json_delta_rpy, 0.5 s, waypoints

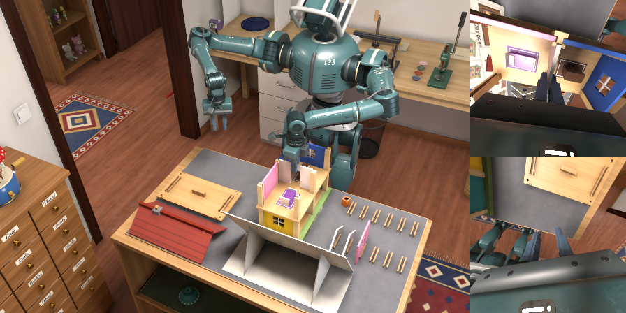R 448 -259 286, 0 0 -100, 49 -87 0, 30. L 498 87 240, 0 0 -100, -100 0 0, 5. Base. Camera 1702 602 1419, -64 -41 -65, -49 87 -6

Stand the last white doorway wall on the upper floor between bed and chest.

{"right": {"position": {"x": 0.4, "y": 0.0, "z": -0.3}}, "left": {"position": {"x": 0.5, "y": -0.2, "z": -10.2}, "rotation": {"roll": 0.0, "pitch": -0.1, "yaw": 0.0}, "grip": 0.00}, "base": {"forward": 0.0, "left": 0.2, "turn_left": 0.0}}
